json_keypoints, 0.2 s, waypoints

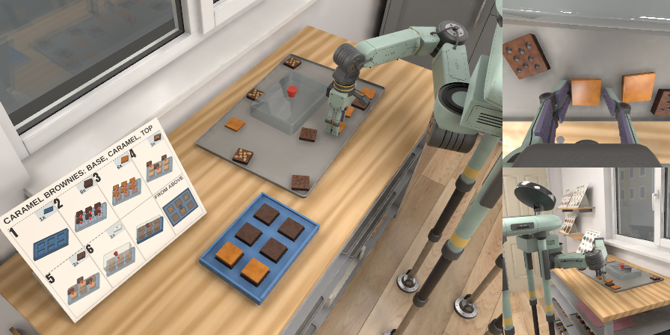R 546 -80 22, 0 -1 -100, -15 -99 1, 60. Base. Camera 340 1008 989, 29 -61 -74, -90 -43 0
{"arm": {"points": [546.2, -79.6, 142.3, 552.3, -40.9, 22.1, 540.7, -119.6, 22.5]}, "base": [0.0, 0.0, 0.000]}

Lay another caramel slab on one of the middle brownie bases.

{"arm": {"points": [546.1, -79.6, 142.5, 551.2, -47.9, 22.3, 541.6, -112.7, 22.6]}}
